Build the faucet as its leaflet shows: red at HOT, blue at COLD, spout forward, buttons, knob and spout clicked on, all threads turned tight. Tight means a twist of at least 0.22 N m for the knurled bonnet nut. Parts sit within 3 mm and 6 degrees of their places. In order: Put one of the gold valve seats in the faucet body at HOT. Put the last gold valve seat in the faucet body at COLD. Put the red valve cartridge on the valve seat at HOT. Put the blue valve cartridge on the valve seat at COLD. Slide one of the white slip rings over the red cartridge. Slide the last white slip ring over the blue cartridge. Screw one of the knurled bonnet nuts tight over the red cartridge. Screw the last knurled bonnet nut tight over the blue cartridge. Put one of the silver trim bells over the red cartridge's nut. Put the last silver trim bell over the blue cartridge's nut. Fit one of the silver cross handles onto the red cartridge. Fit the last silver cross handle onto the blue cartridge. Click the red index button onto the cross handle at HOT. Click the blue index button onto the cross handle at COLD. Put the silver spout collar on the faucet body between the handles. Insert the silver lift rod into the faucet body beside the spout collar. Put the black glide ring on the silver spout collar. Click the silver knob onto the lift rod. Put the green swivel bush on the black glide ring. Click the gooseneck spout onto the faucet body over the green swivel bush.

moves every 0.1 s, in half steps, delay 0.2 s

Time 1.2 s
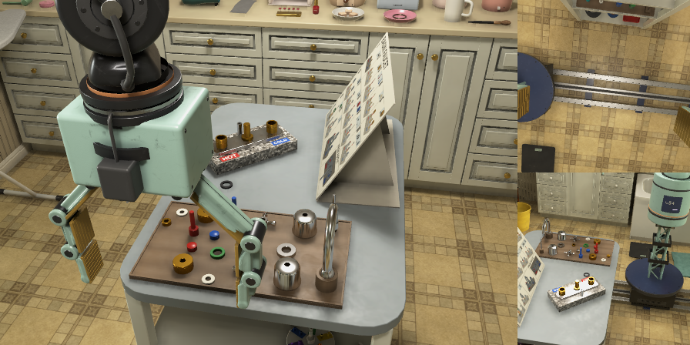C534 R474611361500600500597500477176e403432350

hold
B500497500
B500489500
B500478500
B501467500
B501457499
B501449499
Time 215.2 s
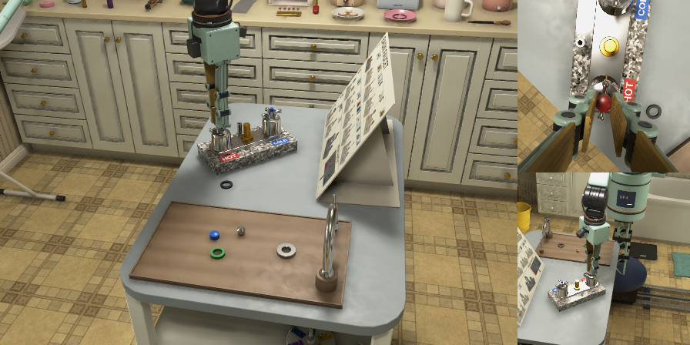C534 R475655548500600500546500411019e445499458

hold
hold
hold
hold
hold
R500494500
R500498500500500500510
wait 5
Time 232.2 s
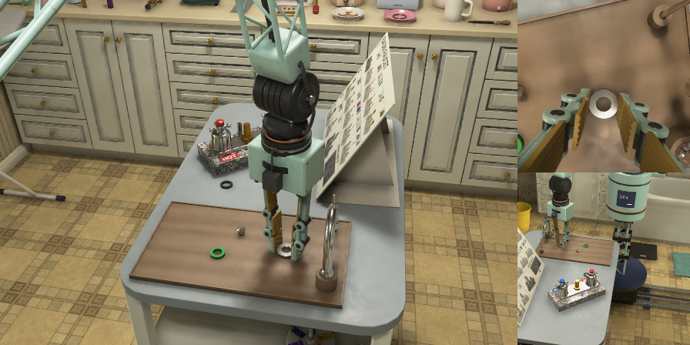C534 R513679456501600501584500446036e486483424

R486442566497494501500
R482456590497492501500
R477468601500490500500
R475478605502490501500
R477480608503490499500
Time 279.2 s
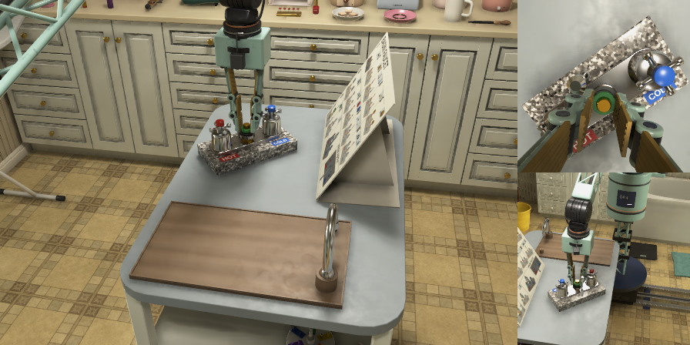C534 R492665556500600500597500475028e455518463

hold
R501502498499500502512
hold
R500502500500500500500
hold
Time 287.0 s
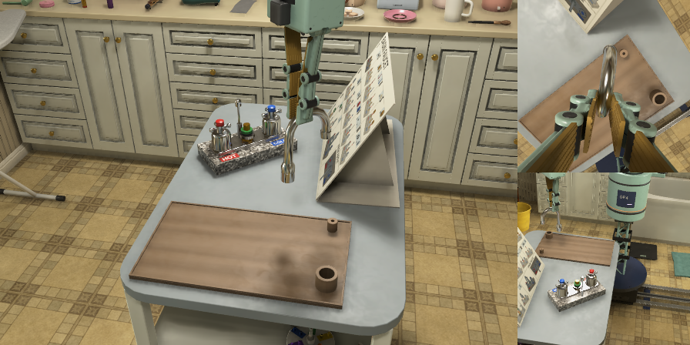C534 R518614481497600497542498409017e466456412

R460510609505568498500
R460510611505568498500
R461512612504568500500
R461512612503568499500
R461510612503568497500
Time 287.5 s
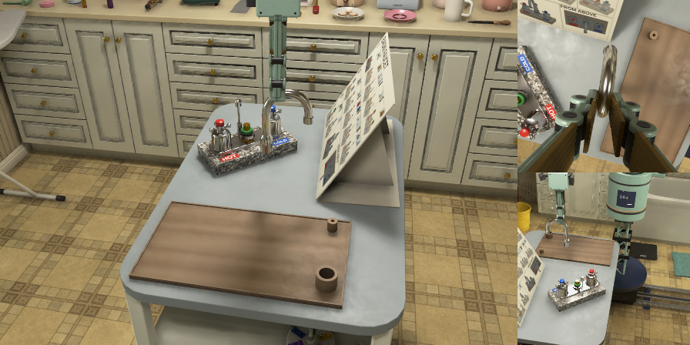C534 R508617510498600498482498402017e461468428

R460510611503568497500
R462510610505568498500
R463514608505566498500
R467522595503556497500
R473530576503544497500
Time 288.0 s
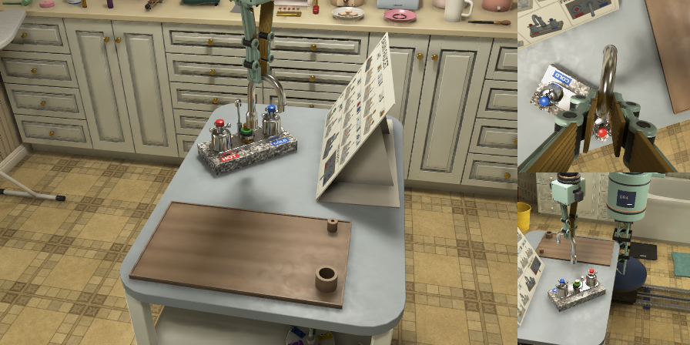C534 R499619538499600499428498430017e455484445

R485536544505526498500
R495532517
R499518502
R503506499502500501500
R501500498
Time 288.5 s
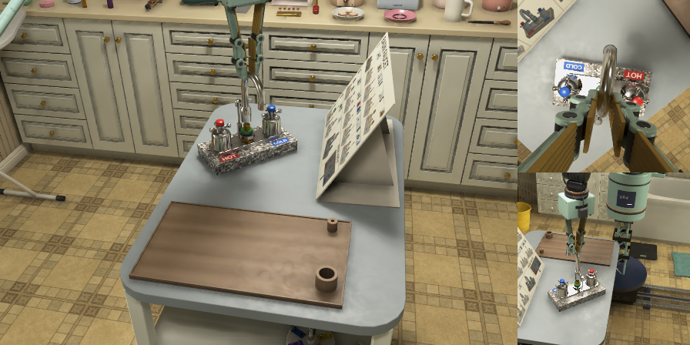C534 R494626552500600500412500452017e453494452

hold
hold
hold
R500502500
R500504500502500501500
R500508500
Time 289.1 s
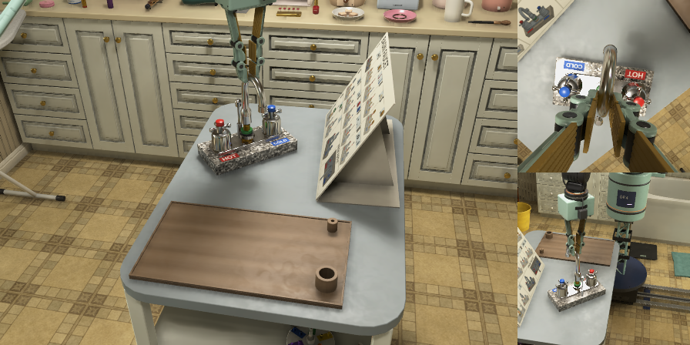C534 R494627551500600500412500452017e453494452

R500510500
R500512500
R500512500
R498510499
R500510500
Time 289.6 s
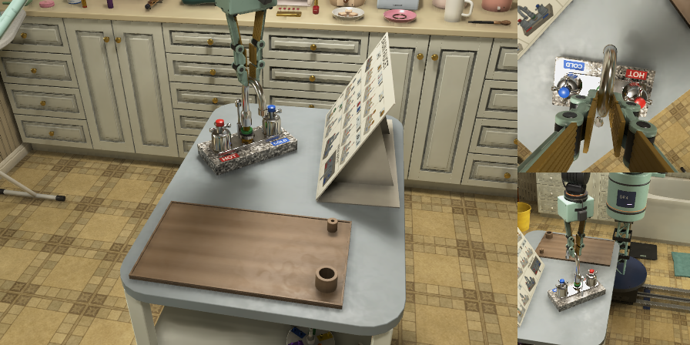C534 R494629551500600501412500452017e454495452

R500510500
R500510500
R500510500
R500516500
R499520502
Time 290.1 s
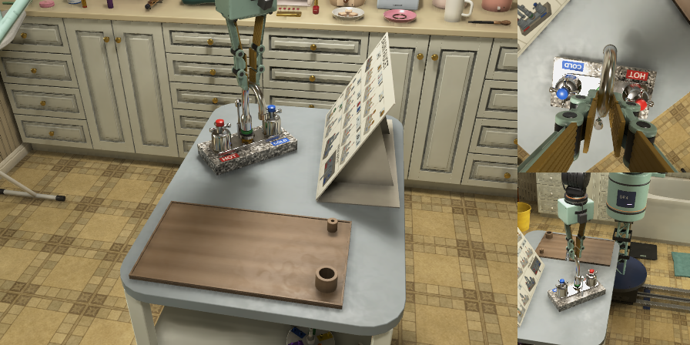C534 R494632551500600501412500452017e454495452

R499520502
R500500500
hold
hold
hold
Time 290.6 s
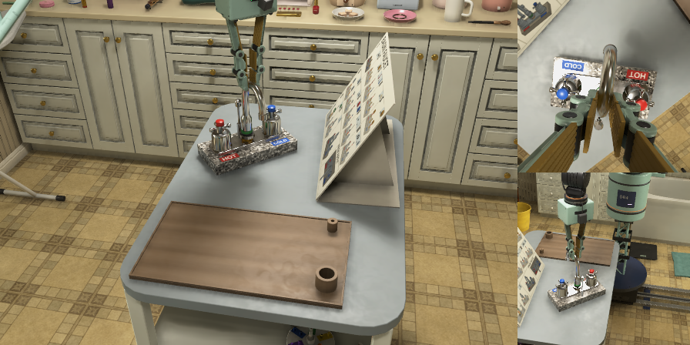C534 R494632551500600501412500452017e454495452

hold
hold
R498496499
R498492499
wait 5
R500494500
R500498500500500500515
hold
hold
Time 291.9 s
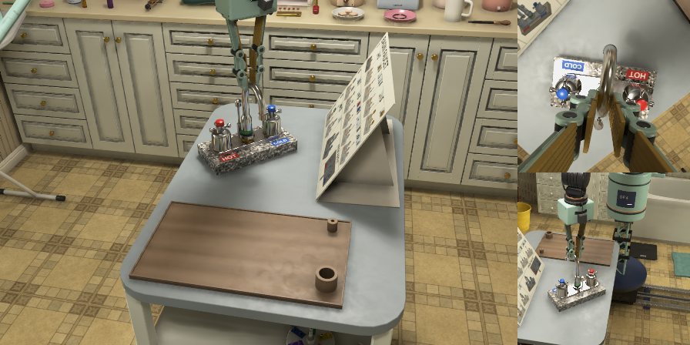C534 R494632551500600501412500452017e454495452

hold
hold
hold
R498474499
R496446498500500500517
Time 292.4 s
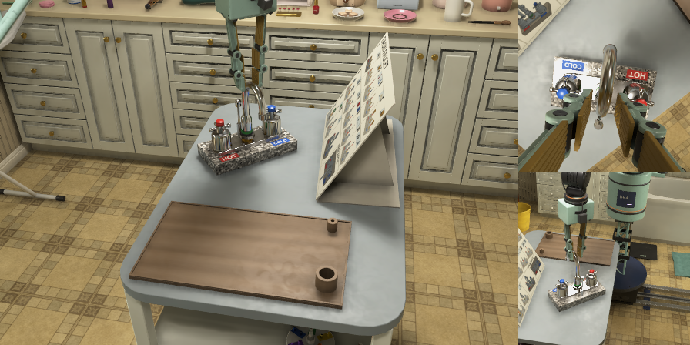C534 R494631551500600501412500452032e454495452

R493414486
R488406468498500499534
R478414442
R466434417497500501516
R462460407
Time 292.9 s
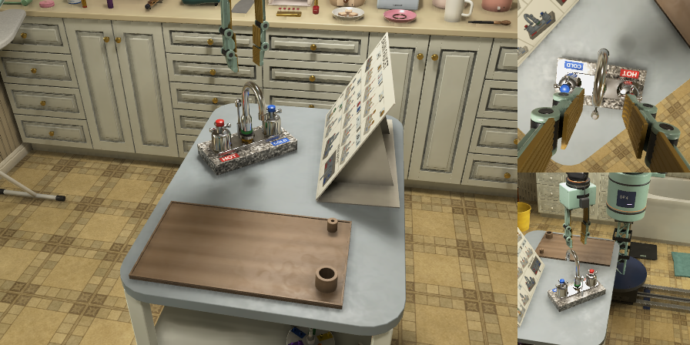C534 R492612545501600502412501452066e450480444

R463478410
R470490425
R477496444
R488500468
hold
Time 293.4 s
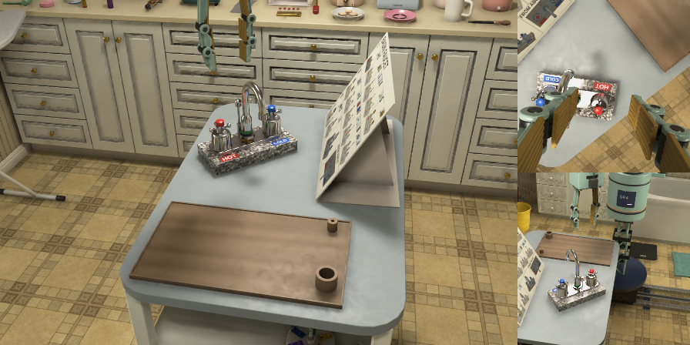C534 R483606525501600502412502452070e444461429

hold
R502504501496500500500
hold
hold
hold
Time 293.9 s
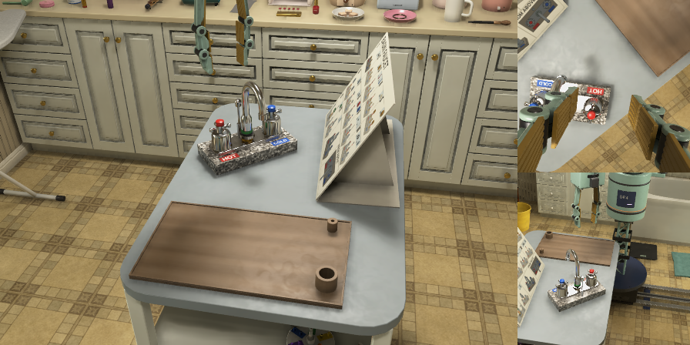C534 R483606524500600500412500452070e444462430

hold
hold
hold
hold
hold
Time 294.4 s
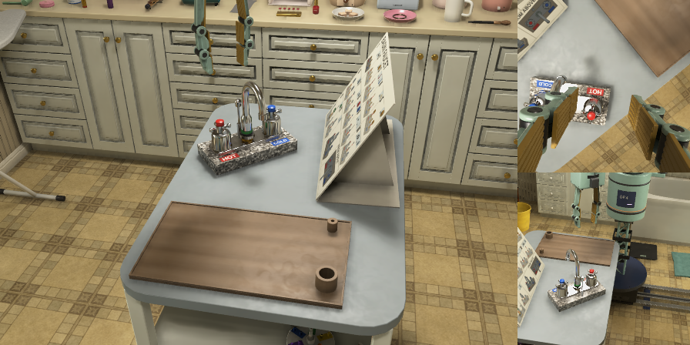C534 R483607524500600500412500452070e444462430

hold
hold
hold
hold
hold
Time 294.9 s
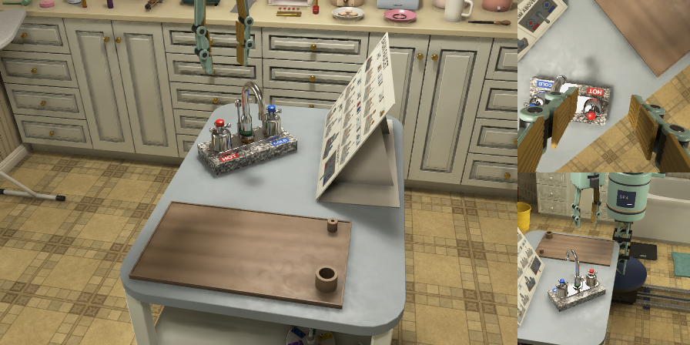C534 R483607524500600500412500452070e444462430

done
